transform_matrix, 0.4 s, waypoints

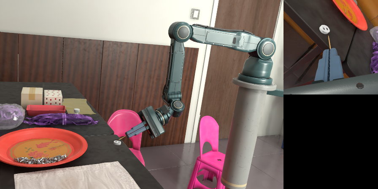R 398 -393 15, 74 -56 -37, -8 -62 78, 1. Camera 1288 -59 398, -92 -31 -24, -35 93 11
matrix: 0.670 -0.078 0.738 0.398 0.549 -0.618 -0.563 -0.393 0.500 0.782 -0.371 0.015; gripper: 0.001

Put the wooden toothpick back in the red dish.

matrix: 0.669 -0.077 0.739 0.399 0.550 -0.618 -0.562 -0.395 0.500 0.782 -0.371 0.033; gripper: 0.000
